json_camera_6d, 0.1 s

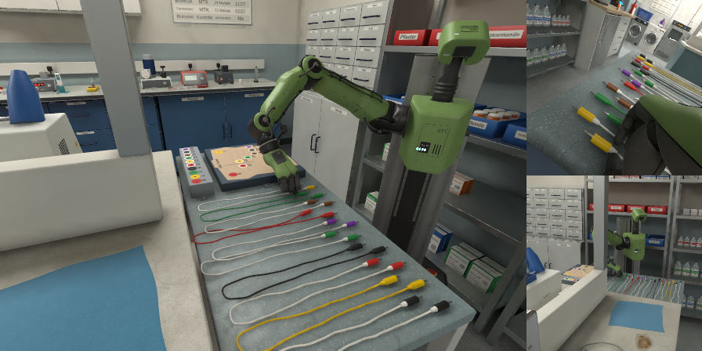R 82 49 831, 15 85 51, 47 39 -79, 5, tips 17 32 106, 18 61 108, 6 44 75, -10 40 66. Base. Camera 411, 1 -89 -45
{"arm": {"position": [0.082, 0.049, 0.831], "rotation": [0.868, -0.361, 0.342, 0.474, 0.394, -0.787], "gripper": 0.005, "thumb": [0.017, 0.032, 0.106], "index": [0.018, 0.061, 0.108], "middle": [0.006, 0.044, 0.075], "ring": [-0.010, 0.040, 0.066]}, "base": [0.000, 0.000, 0.000]}

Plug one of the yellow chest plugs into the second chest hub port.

{"arm": {"position": [0.082, 0.052, 0.833], "rotation": [0.867, -0.364, 0.340, 0.474, 0.395, -0.787], "gripper": 0.000, "thumb": [0.017, 0.037, 0.106], "index": [0.018, 0.057, 0.108], "middle": [0.006, 0.044, 0.075], "ring": [-0.010, 0.040, 0.065]}, "base": [0.000, 0.000, 0.000]}
